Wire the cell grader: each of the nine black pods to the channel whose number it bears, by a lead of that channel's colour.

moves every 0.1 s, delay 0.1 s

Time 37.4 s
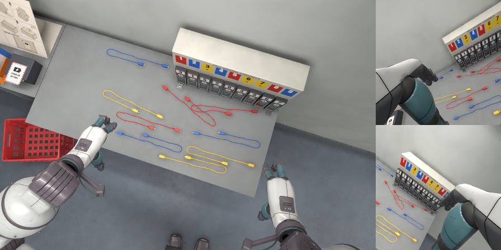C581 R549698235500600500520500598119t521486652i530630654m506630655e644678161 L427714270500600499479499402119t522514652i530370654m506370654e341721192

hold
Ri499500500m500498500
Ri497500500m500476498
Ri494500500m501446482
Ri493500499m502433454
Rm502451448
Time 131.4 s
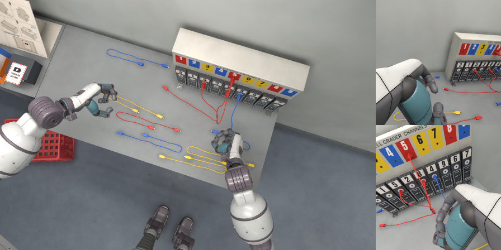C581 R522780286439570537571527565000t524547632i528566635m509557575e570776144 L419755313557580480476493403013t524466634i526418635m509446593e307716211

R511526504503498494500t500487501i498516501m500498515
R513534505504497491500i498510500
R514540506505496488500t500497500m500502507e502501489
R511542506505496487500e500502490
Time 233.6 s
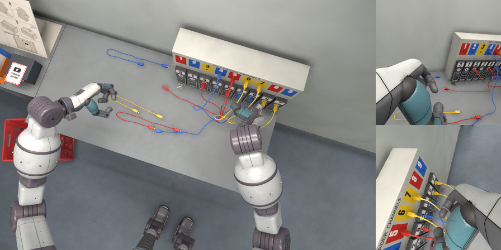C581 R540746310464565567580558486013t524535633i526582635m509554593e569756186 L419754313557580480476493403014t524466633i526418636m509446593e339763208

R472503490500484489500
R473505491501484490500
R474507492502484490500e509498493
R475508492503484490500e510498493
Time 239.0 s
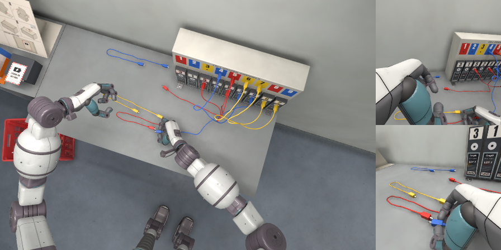C581 R456820297440580506509500600004t525539633i527572635m509554593e565762183 L419754313557580480476493403014t524466633i526418636m509446593e339763208

Rt499500500i500499500
Rt499503499i500497498m500500498
Rt499506498i501494497m500499496
Rt499507498
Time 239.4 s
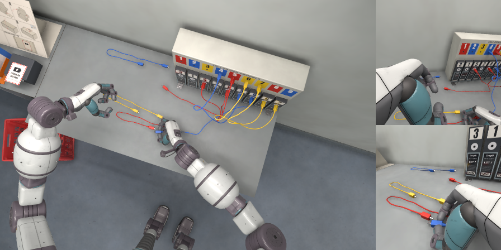C581 R456820297440580506509500600002t525540633i527570636m509554593e565762183 L419754313557580480476493403014t524466633i526418636m509446593e339763208

Ri501494497m500500496
Rm500500496
Rm500500496
R501500501m500500496
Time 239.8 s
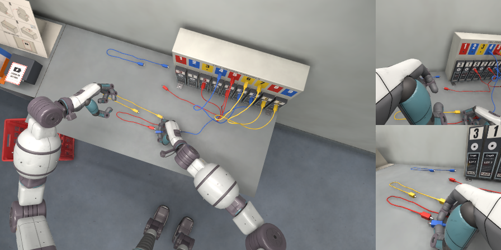C581 R455820297440580506509500600000t525541633i527569636m509554587e565762183 L419754313557580480476493403014t524466633i526418636m509446593e339763208

R501496501
R501491501m500500496
R500488500t500505499i501495498m500500496
R500486500t500503499i500497499m500501498
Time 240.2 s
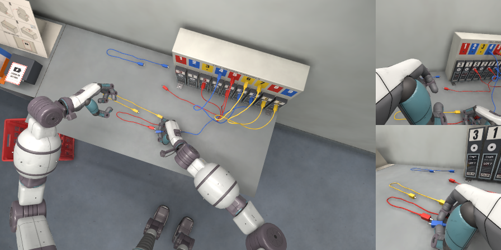C581 R456818297440580506509500600000t524541633i527569636m509554583e566762183 L419755314557580480476493403014t524466633i526418636m509446593e339763208

R500484500
R500486500m500501502
Ri501496498
hold
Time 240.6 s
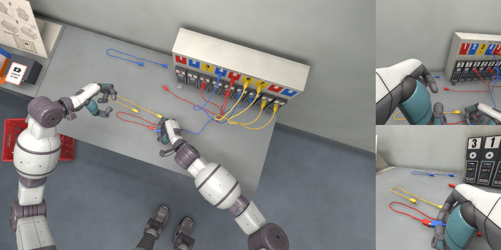C581 R456812297440580506509499600001t524541633i527570636m509555581e567760184 L419754313557580480476493403014t524466633i526418636m509446593e339763208

hold
hold
hold
hold
R502491499499501500500t501504499m500500502
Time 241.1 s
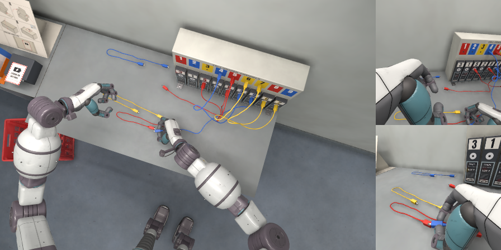C581 R456812297440580506509499600001t524541633i527570636m509555582e567760184 L419754313557580480476493403014t524466633i526418636m509446593e339763208

R505480498499502500500t501507497i501493496m500500501
R512471496498505500500t501509496i501491495m500500499e512493496
R519468492497509501500m500500497e515494492
R528465489495513501500i502491495m500500496e518496486
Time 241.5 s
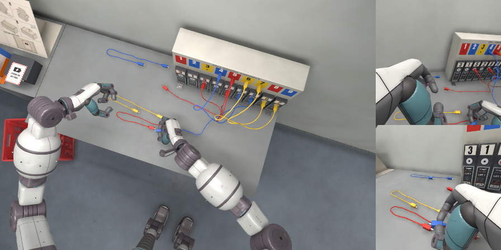C581 R458804296440580507513501599001t524541633i527569636m509555583e570759183 L419754314557580480476493403014t524466633i526418636m509446593e339763208

R534465487494516502500t501510496i502489494m500501497e518497483
R537467486494517502500t501512495i502488493e518497482
R537472487493518502500t502514494i503486492e515498483
R536477488493518503500t502515493i503485491e513499485
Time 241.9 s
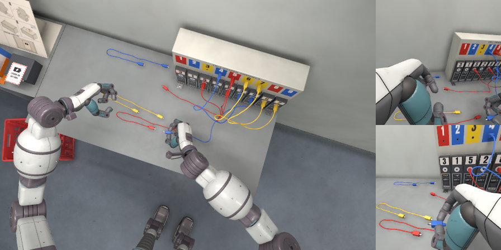C581 R472790291440579514534509594001t524541633i527569636m509556579e578757176 L419754313557580480476493403014t524466633i526418636m509446593e339763208

R536478490493518503500t502517492i504484490e512498487
R536481491493518503500m500500499e510498489
R535482493494518503500i502484490e508497490
R534484494494518504500e507498491
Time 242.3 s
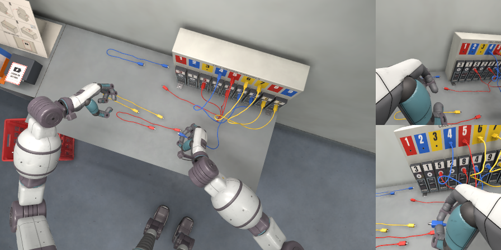C581 R487780287441578523557520580001t524542633i527569636m509556579e583757170 L419754313557580480476493403014t524466633i526418636m509446593e339763208

R534485495494518504500e506498493
R535488495494519504500e506498494
R535487497495519504500
R535488498495518505500
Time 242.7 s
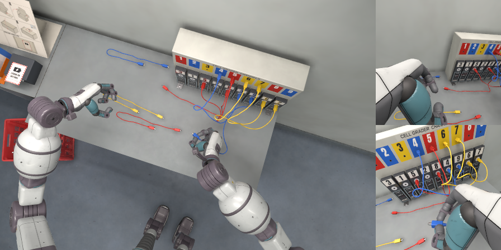C581 R502774285443576532574530560000t524542633i527569636m509556578e586756166 L419755313557580480476493403014t524466633i526418636m509446593e339763207

R535489499494518505500
R535490500495518506500e503497499
R535490502495518506500e504497499
R536491503495518506500e503498500
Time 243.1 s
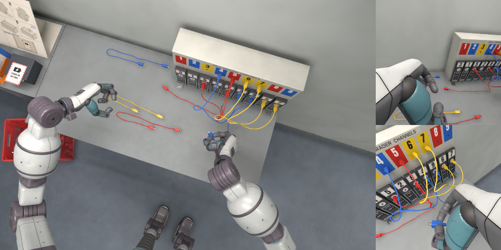C581 R517768285447574541584540536000t524542633i527569636m509556578e587755164 L419754313557580480476493403014t524466633i526418636m509446593e339763207

R537491504496518506500t502515493i503485490e502498501
R538492505496518506500t503516492i504483489e501498501
R538492507497518506500e501498502
R540492509497518507500e501497503
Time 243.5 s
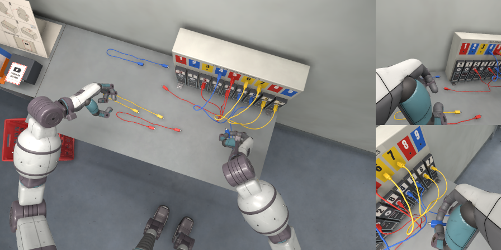C581 R533764287452572550586550511000t524542633i530569636m509556578e588754163 L419755313557580480476493403014t524466633i526418636m509446593e339763208

R541494510497518507500e500497503
R543493513498518507500e500496505
R545494515499518507500e500496507
R547496518499518507500e500496509
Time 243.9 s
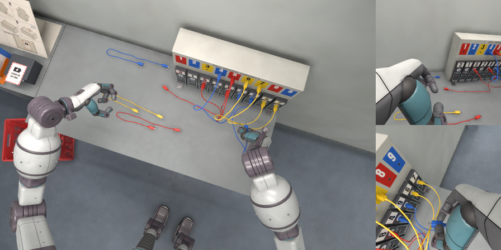C581 R551761292458569559579559487001t524541633i527569636m509556578e589753165 L419754313557580480476493403014t524466633i526418636m509446593e339763208

R548494522500517507500
R547494525500515507500
R544497527500513505500
R537497529501508503500e499488520
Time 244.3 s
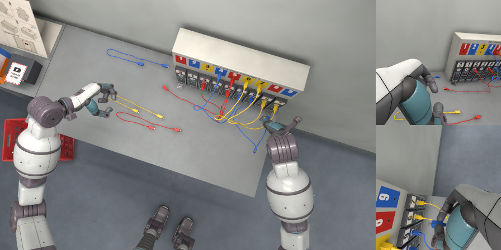C581 R571759301466565567567568468001t524541633i527569636m509556578e588751170 L419754313557580480476493403014t524466633i526418636m509446593e339763208

R530498529501504501500e500486520
R522499526e498488518
R514500521501501499500e497491516
R506500512
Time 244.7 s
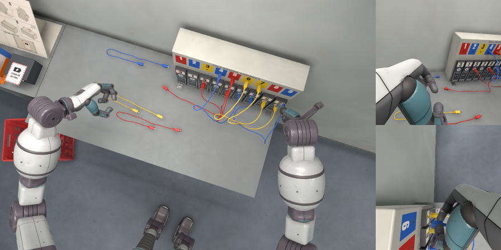C581 R585758313469564570561570463001t524541633i527569636m509556578e587745178 L419755313557580480476493403014t524466633i526418636m509446593e339763208

hold
Rt502515493i503485491
Rt502511495i503489493m500500499
Rt501507497i501492495
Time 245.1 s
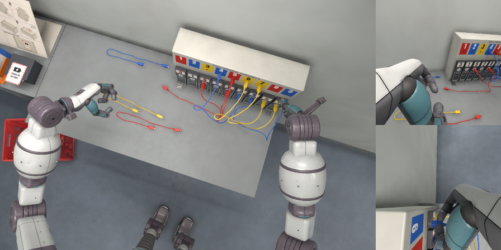C581 R586758316469564571562570464001t524542633i528569636m509556578e587744180 L419754313557580480476493403014t524466633i526418636m509446593e339763208

hold
Rm500500501
hold
hold
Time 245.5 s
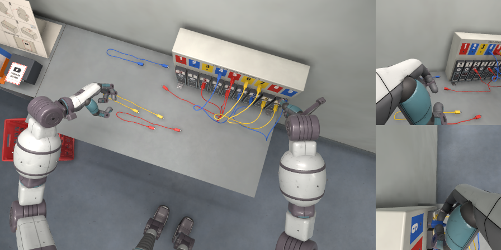C581 R586758316470564571562570464001t524541633i527569636m509556578e587744180 L419755313557580480476493403014t524466633i526418636m509446593e339763208

hold
hold
R502499505500499500500
R503499509500498500500
R503499510500498500500
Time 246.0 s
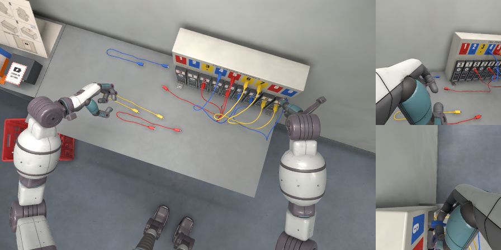C581 R587757318469564571562570464001t524541633i527569636m509556579e587744181 L419754313557580480476493403014t524466633i526418636m509446593e339763208

R502501507
R502499505
R502499505
R502499505
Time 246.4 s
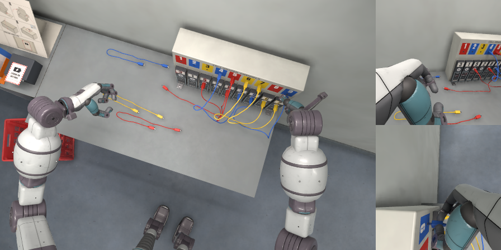C581 R588757321468564570563570465001t524541633i527569636m509556579e586743183 L419755313557580480476493403014t524466633i526418636m509446593e339763208

R502500505
R501500505t502509497i502490495
Rt502511496i502488494
Rt503513495i503487493
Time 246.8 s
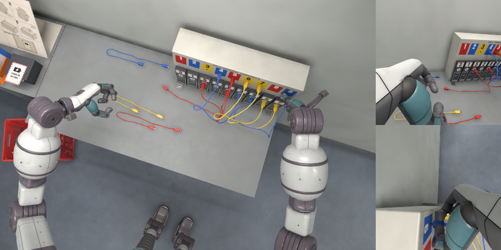C581 R588757322468564570563570465001t523541633i527569636m509556579e585742185 L419754313557580480476493403014t524466633i526418636m509446593e339763208

Rt503514494i503485491
Rt503516493i503484490
R500501501i501483490
Rt504516493
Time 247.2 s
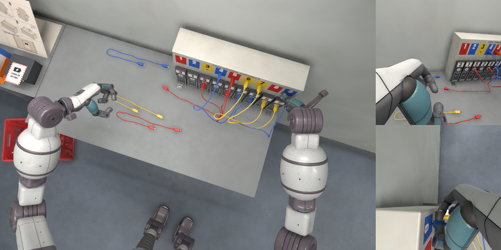C581 R588757322468564570563570465000t523542633i530569636m509556579e585742185 L419754313557580480476493403014t524466633i526418636m509446593e339763208

hold
R499501501500500500500t505520490i503480486
R499502501501501499500t506526485i505474481
R499502501503503499500t506527484i505473480
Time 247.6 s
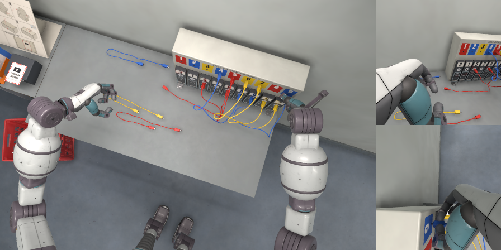C581 R588757322469563571563570465000t523542633i528569636m509556579e585742185 L419754313557580480476493403014t524466633i526418636m509446593e339763208

R498502501504504499500t507528484
R498502501503504499500i506472479
R500502502
R501501504
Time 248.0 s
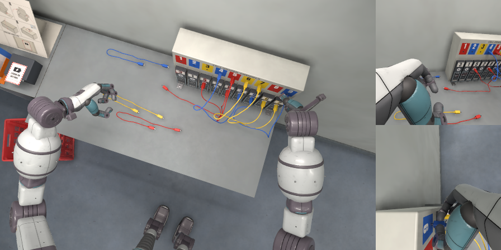C581 R588757322473560575562570465000t523542633i528569636m509556579e585744183 L419754313557580480476493403014t524466633i526418636m509446593e339763208

R501501506
R502501507
R502501508
R502501508
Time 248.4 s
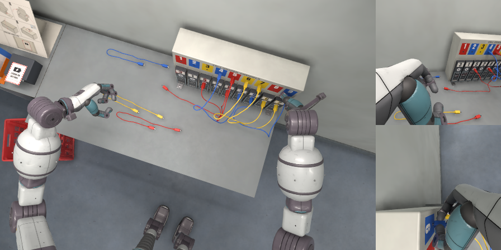C581 R588757324473561575562570465000t522542633i527569636m509556579e584744184 L419754313557580480476493403014t524466633i526418636m509446593e339763208

R502501508
R503501507
hold
hold
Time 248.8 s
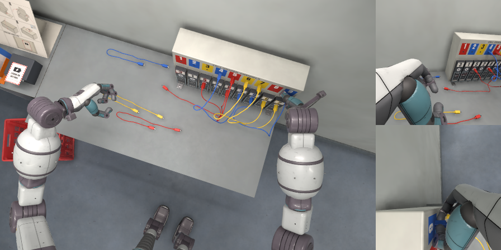C581 R589757325473561575562570465000t522542633i527569636m509556579e584743186 L419754313557580480476493403014t524466633i526418636m509446593e339763208

R501500503t505521490i504479486
R500500501t501506498i501493497
Rt500499500i499500500
R500500501i500501500
Rt500499500i500501500
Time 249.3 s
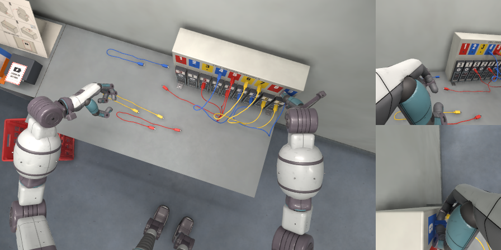C581 R589757325474561575562570465001t522542633i527570637m509556579e584743185 L419754313557580480476493403014t524466633i526418636m509446593e339763208

R500500499t501499500i500501500
R500496493t501496500i500503500
R499491486t501492500i499509499m500499505e508500490
R493484480t501491501i498513498m500500507e510500487
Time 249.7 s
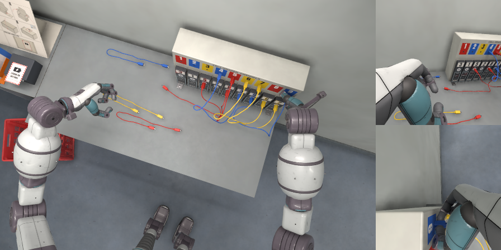C581 R589757324473561575562570465004t523540633i527572637m509556579e584744185 L419755314557580479476492403014t524466633i526418636m509446593e339763208

R485479477t501495500i498511498m500500507
R472476477500499498500t501500500i499503499m500500507
R462475480500497496500m500499506
R454476485501495493500t500502500i500497500m500499506
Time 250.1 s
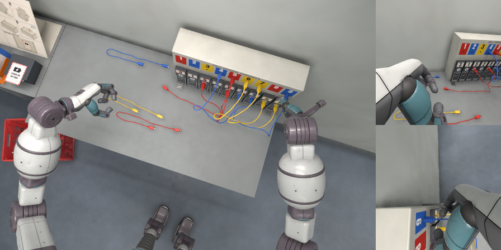C581 R583749315474561575563570465017t524533633i525585635m509555587e587745180 L420754313557580480476493403014t524466633i526418636m509446593e339763208

R450479489503493489500e498500503
R447484493504491487500e498499504
R448487496505490486500e496499506
R450491499505489486500e494499507
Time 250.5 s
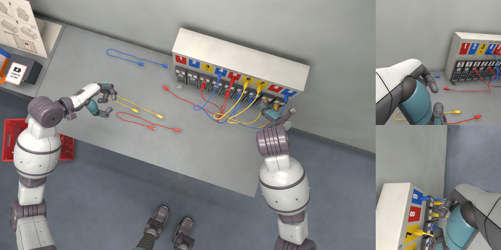C581 R562740309477561576575561474013t524534633i526582635m509554593e586745180 L419755313557580479476492403014t524466633i526418636m509446593e339763208

R452496501505488486500e494499507
R453499504504486487500e495499508
R454503505503486488500e494499510
R457505506502486488500e494498511
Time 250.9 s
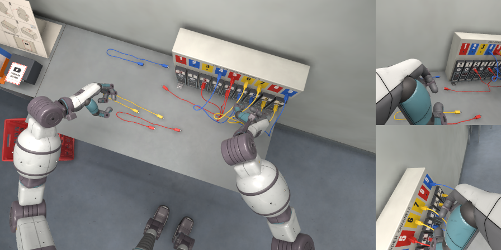C581 R542738309476561576589544493013t524534633i526582635m509554593e584745184 L419755313557580479476492403014t524466633i526418636m509446593e339763208

R458506508501485488500e493496513
R458509509499485488500e491495515
R458512510497486487500e488494518
R458515512496486487500e486493520
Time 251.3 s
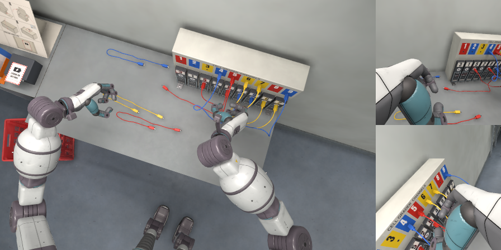C581 R523741312472565571595527512013t524534633i526582635m509554593e581743189 L419755313557580479476492403014t524466633i526418636m509446593e339763208

R457519513495486487500e484493522
R457523515495488488500e480494524
R457526517495489488500e476495524
R458530518496491490500e472499523
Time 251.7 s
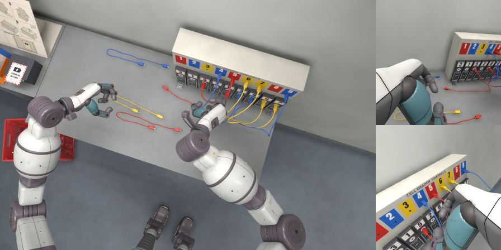C581 R505749317473575561595510530013t524534633i526582635m509554593e573740199 L419755313557580479476492403014t524466633i526418636m509446593e339763208

R460534519497494493500e469503520
R464538519499497496500e467509515
R467538519e467511512
R470541519e467513509
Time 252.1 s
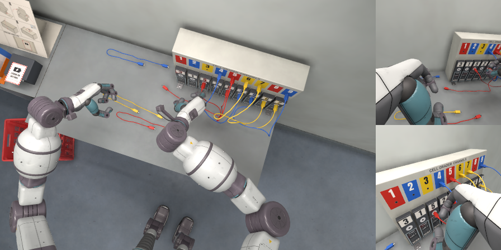C581 R488763325477580555592500539013t524534633i526582635m509554593e560741208 L419755313557580479476492403014t524466633i526418636m509446593e339763208

R472544519e466513507
R475545519e467512506
R477547519e467512505
R481551518500500501500e469510505
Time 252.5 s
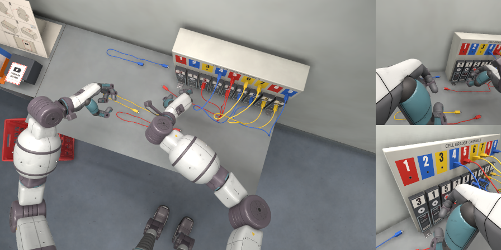C581 R476781333477580555592499539013t524534633i526582635m509554593e546745212 L419754313557580480476493403014t524466633i526418636m509446593e339763208

R484548517e475497511
R489544515e481487515
R493540512e482491512
R496533508e483500505
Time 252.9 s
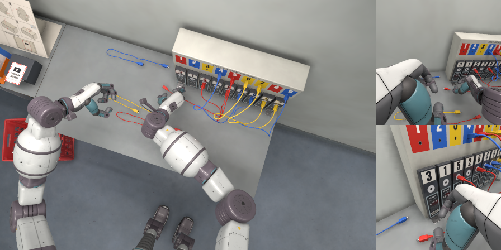C581 R468801341477580555592500539013t524534633i526582635m509554593e534745216 L419754313557580480476493403014t524466633i526418636m509446593e339763208

R498525505e486505501
R500513503
hold
hold
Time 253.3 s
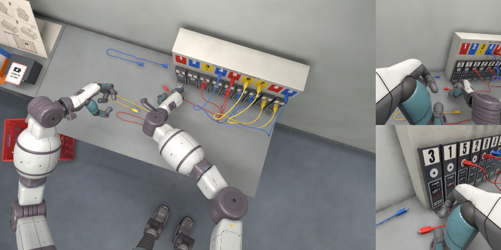C581 R467812343477580555592500539013t524534633i526582635m509554593e528746217 L419755313557580480476493403014t524466633i526418636m509446593e339763208

hold
hold
hold
R497503506500499500500
R494506512500498500500
